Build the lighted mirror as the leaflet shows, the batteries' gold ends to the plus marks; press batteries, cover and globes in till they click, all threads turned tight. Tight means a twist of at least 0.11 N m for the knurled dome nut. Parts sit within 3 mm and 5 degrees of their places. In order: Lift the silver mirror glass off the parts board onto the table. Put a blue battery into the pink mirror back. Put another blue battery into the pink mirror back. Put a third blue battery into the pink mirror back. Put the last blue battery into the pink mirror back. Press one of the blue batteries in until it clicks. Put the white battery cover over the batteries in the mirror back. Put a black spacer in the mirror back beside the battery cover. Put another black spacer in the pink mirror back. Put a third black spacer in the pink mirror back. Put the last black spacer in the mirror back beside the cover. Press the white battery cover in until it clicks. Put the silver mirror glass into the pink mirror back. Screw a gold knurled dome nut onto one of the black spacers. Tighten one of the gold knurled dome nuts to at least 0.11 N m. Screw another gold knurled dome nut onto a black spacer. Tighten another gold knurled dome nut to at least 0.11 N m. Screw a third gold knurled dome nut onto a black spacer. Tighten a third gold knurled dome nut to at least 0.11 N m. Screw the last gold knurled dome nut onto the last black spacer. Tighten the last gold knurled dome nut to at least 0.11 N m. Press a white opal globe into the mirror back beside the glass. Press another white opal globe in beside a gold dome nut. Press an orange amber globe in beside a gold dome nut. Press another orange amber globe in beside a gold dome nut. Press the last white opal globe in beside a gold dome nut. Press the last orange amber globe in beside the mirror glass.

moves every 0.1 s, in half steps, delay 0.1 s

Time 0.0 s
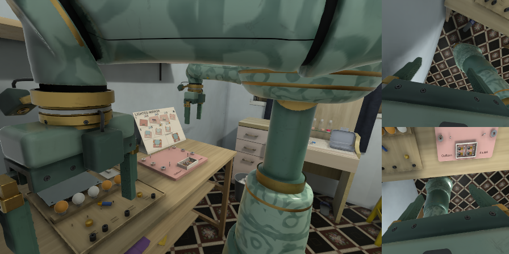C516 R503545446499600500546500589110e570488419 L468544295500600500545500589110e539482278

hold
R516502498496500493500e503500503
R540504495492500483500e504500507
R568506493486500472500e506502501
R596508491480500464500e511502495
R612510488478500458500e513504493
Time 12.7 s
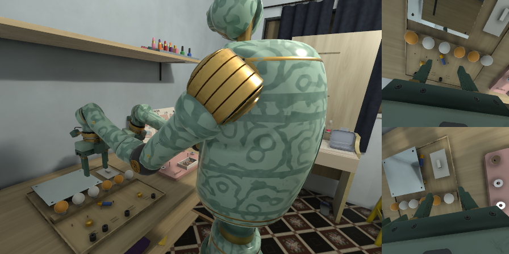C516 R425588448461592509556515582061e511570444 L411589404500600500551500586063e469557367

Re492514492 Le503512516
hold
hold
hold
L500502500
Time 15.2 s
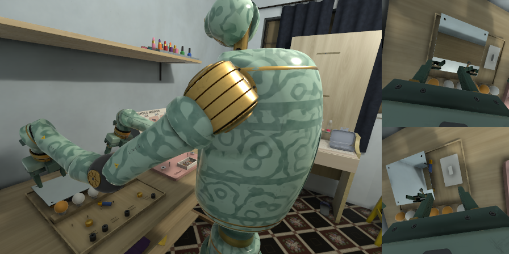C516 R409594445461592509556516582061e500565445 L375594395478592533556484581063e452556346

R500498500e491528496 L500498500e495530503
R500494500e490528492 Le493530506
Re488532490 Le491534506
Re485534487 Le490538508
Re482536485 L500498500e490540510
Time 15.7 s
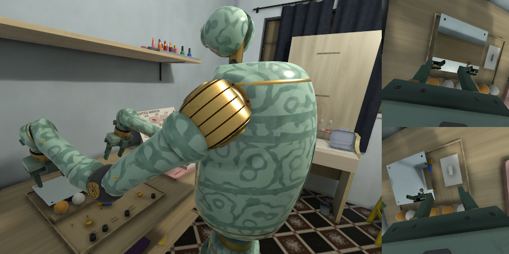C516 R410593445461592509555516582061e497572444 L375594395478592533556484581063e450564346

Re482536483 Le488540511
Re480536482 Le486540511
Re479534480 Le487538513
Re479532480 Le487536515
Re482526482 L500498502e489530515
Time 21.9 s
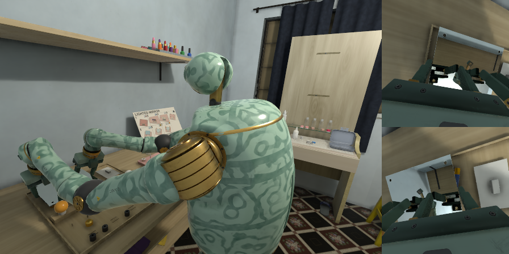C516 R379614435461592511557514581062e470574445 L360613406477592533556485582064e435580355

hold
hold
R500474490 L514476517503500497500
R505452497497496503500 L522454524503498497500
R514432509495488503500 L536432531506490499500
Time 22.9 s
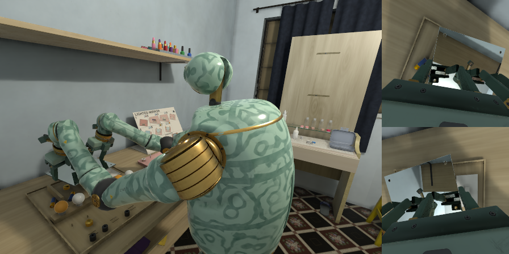C516 R388599448461592504540513591063e473579454 L375598416470592526538487592064e442584364

R552496548494468501500 L593494570505472497500e539522530
R552496548494468501500 L594494571506472499500e529514522
R551496546494468501500 L592496572506472499500e525506521
R551496544494470501500 L592496572507474496500e522500524
R545496535494476501500 L577496563507480496500e513494520
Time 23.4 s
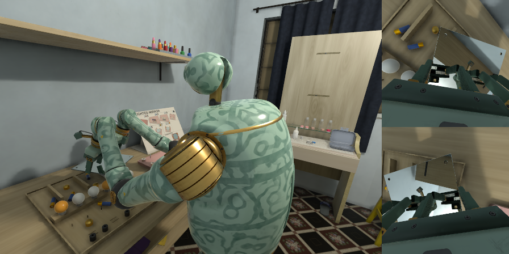C516 R402599465461592494514513598063e482589466 L397598430463592516512487598064e451589372

R536496523494482501500 L563494554508486498500e503492516
R519496504 L538494535e500492508
Le499496504
hold
hold
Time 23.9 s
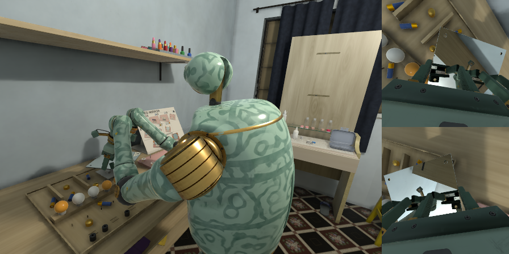C516 R408599472462592491505512599063e487591472 L406598437462592513503487599065e453588375

hold
R500496482 B499497495
L507494513 B496489481
R500496484492496502500 B492480463
B489471447
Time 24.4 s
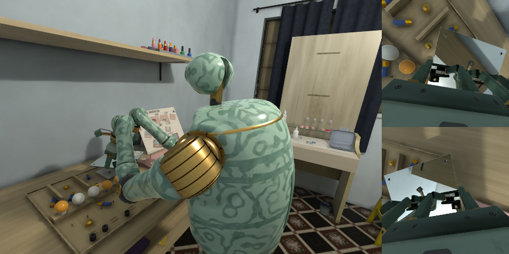C516 R411599475462592492507512599063e490591475 L408598441463592515505486599065e454589378

B487466439
B486464435
B487466439
B489471447
B492479463
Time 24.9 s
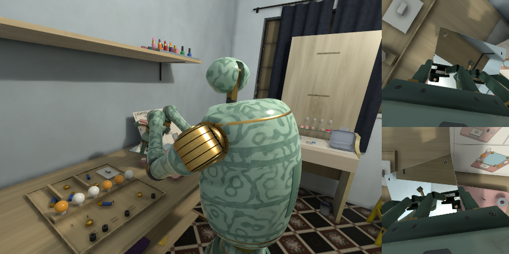C516 R452599519460592500530513595063e525591497 L442598486467592523528487595065e469589411

B496489481
B499493488
B500488479
R495498485 B500478462
B499468447
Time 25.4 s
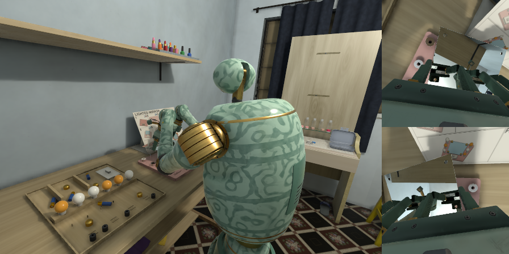C516 R469599532461592504538512592063e541591505 L455598500470592526536486592065e478589424

B498462437
B498462436
B498464439
B498470450
B499480466
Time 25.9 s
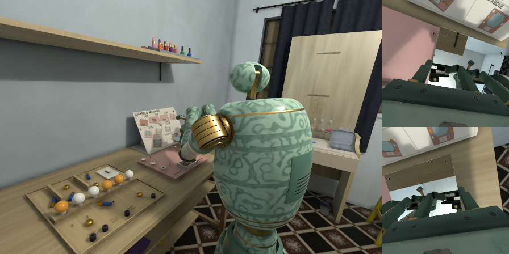C516 R511599562462592512556513582063e578591521 L491598534475592531554487583064e498588456

B500491484
hold
hold
hold
hold
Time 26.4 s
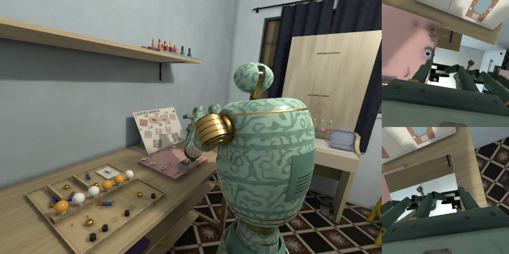C516 R524599568463592514561513578063e589591523 L503598541477592533559487579065e505589464

hold
hold
hold
R495498503 L520494526e486478511
R499502525 L524500546503500495500e476460522
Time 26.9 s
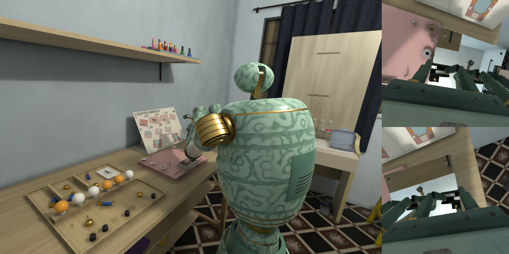C516 R525599569463592514561512578063e589591523 L503598542477592533559487579065e506589464

R501518541495494505500 L527516559e483454526
R501538543 L528536563505498495500e499462523
R499558531497494505500 L525554550507498496500e505480511
R494570511 L521564530507498496500
R489564498497496505500 L516560517
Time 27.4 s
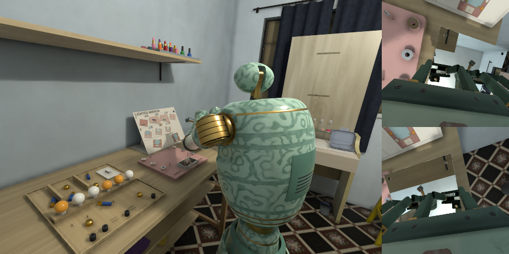C516 R528609581463592513559513580063e591589526 L506609554476592531558488581064e503579469

R488550492 L515546511
R489526488 L512522510
R489508486 L512504508
hold
R489498486495496503500
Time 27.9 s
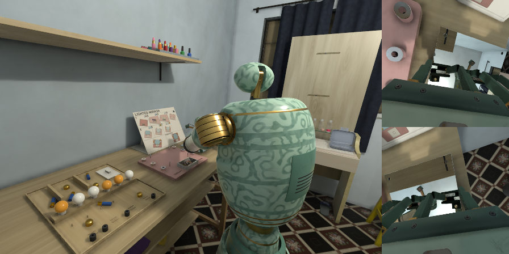C516 R528618583463592513559512580063e594592525 L507618555476592531557487581064e504581468

hold
hold
R489504486497498505500 L512500508
R489512486 L512508508
R489516486 L512514508
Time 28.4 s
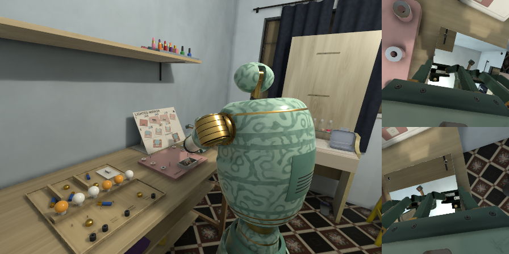C516 R528619583463592513558512580063e594592525 L507619555476592532557487581064e504582468

R489516486 L512512508
R486510485 L512504508
hold
hold
L514496507
R489498486
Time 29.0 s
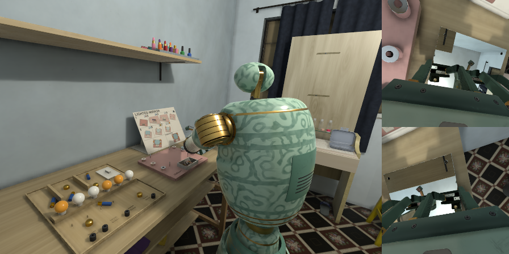C516 R528622583463592513558512580063e594593524 L507622555476592531557487581064e504582467

R492498490
R494498493 L512496508
R495498497
R498498500
R498490500
R500482500
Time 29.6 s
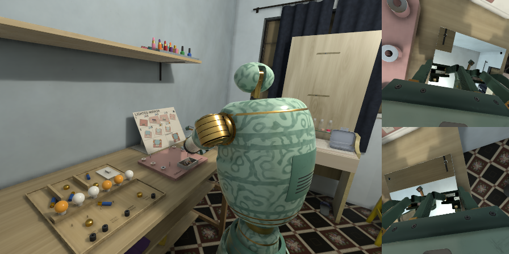C516 R528622583462592512558513581062e594593525 L507621555476592532557487581064e504582467

R500468500
R500460498
R503454495
R510448490
R523436485
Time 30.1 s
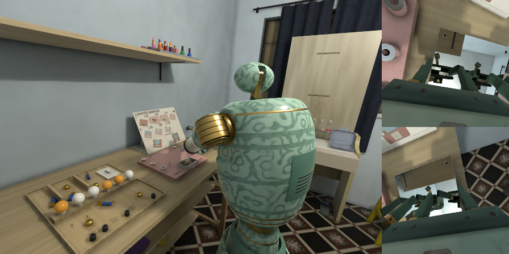C516 R529615583461591511557515581061e594591526 L508621556478592533557485581063e504582467

R540426477497500497500
R566432465498500490500e544492523
R588446454496500482500e605476547
R604466444495498477500e649446563
R611478437492498475500e658424555
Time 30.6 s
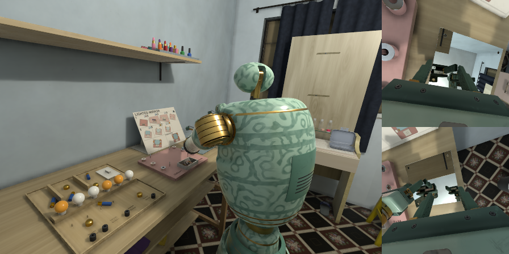C516 R542598576467594510558512581061e605588532 L508621556478592534557484580063e504582467

R614482434490498474500e644414538
R611482437490498474500e619416521
R605482440490500474500e598424507
R595484446490500475500e580430501
R574486457491498479500e561438499
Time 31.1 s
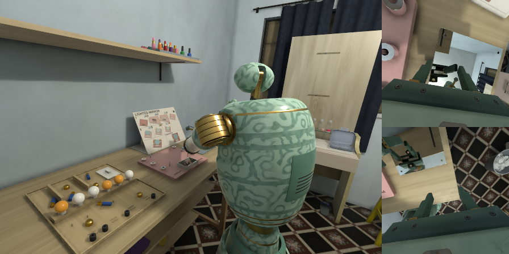C516 R570593559489599505559502581061e639569540 L508621556478592534557484580063e504582467

R553490470493498485500
R529494483496500493500
hold
L497498495
L494498491
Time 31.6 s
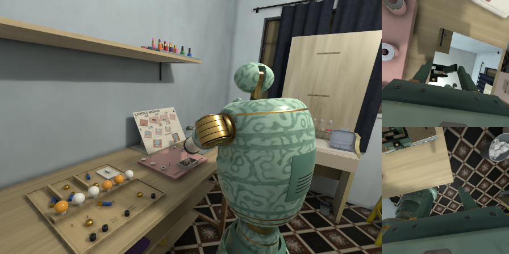C516 R582591553500600501559499581061e649560540 L508621556478592534557484580063e504583467

L494498489
L494496491
L494490493
L496482493
L499472494
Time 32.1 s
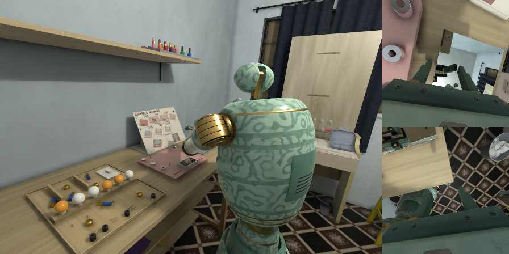C516 R582591553500600501559500581061e649559540 L507620554478591534557484580063e502585466

L497462495
L494456493e493490504
L492456490e490490502
L494470493
L497488497
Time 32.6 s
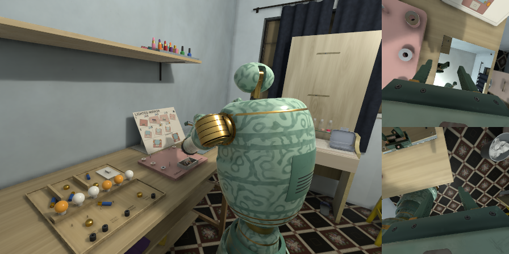C516 R582591553500600501559500581061e649559540 L505611552478591534557484580063e501583466

L500498500500498500500
hold
hold
L483464477
L461436453500502500497
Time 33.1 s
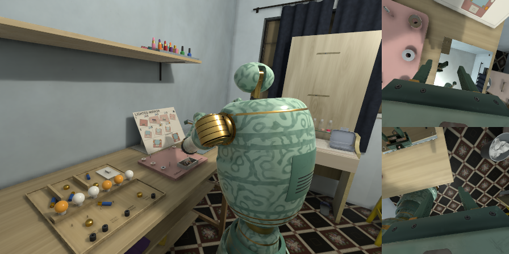C516 R582591553500600501559500581061e649559540 L505610552478591534557484581063e501583466

L437448428498504498500
L421478411496504499497e467550452
L415494402496506499500e467554444
L414500400493508497496e471548443
L412500399491510498500e426524432
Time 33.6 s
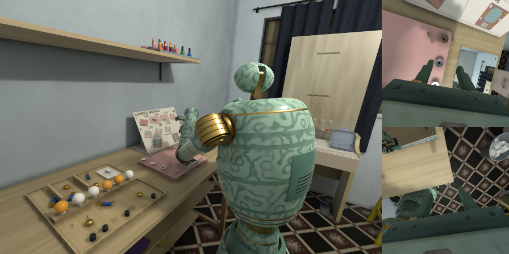C516 R582592553500600501559500581061e649560540 L489600533480592534560484579057e494593456

L412500399491514498495e368492414
R500498498 L412500399489514496500e348466396
L414502396489514494496e360452387
L416502398489514494500e386446382
L416500398489516496495e408444379
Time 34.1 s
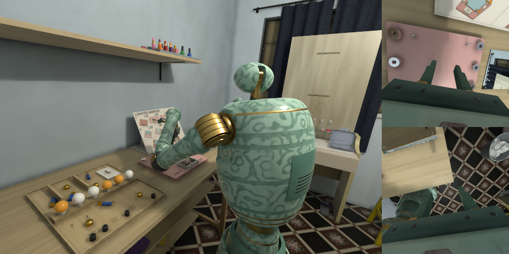C516 R581591553500600501559500581061e649559540 L467600507487595529568487572044e465591433

L414498398489516496500
L414500398489516496496
L416500400491514496500e480482408
L414500398489514496495e487484413
L416500400489514498500e491482422
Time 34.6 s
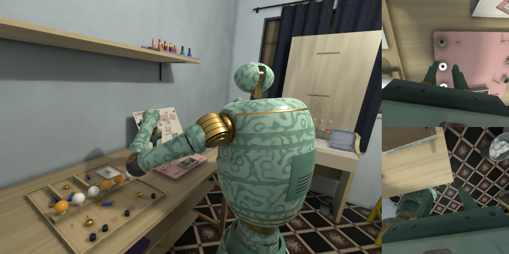C516 R582591553500600501559500581061e649559540 L444601480493597522577491563035e451582404

L416500400489514498497e495482429
L414500400489514498500e497476433
L414500400490514500500e496464435
L414500400490514500500e498466445
L414500400490514500500e499476459
